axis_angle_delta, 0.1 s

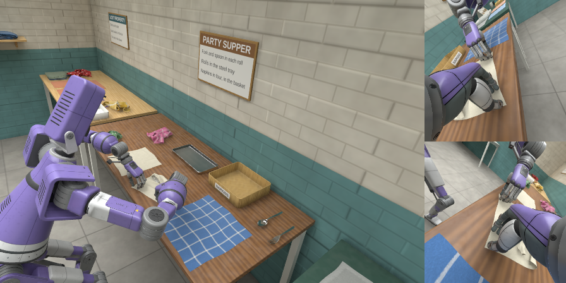R 479 -111 16, 1 3 -100, -17 98 3, 26, tips 15 27 125, 21 67 125, 4 67 125, -13 68 121. L 422 86 16, 3 -3 -100, -41 91 -4, 26, tips 15 -26 124, 21 -67 125, 4 -68 126, -12 -67 122. Base. Camera -7 -1060 937, 57 68 -46, 79 -61 7

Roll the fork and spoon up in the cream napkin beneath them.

right position: 0.0 0.2 -0.3; rotation: 0.71 0.69 0.13 0.3; gripper: 1.5; thumb: 0.0 0.6 0.0; index: 0.0 -0.4 0.0; middle: 0.0 -0.5 0.0; ring: 0.0 -0.4 0.0
left position: 0.1 -0.2 -0.2; rotation: -0.98 0.01 -0.22 0.1; gripper: 1.6; thumb: 0.0 -0.5 0.0; index: 0.0 0.5 0.0; middle: 0.0 0.6 -0.1; ring: 0.0 0.5 0.0
base: 0.0 0.0 0.0
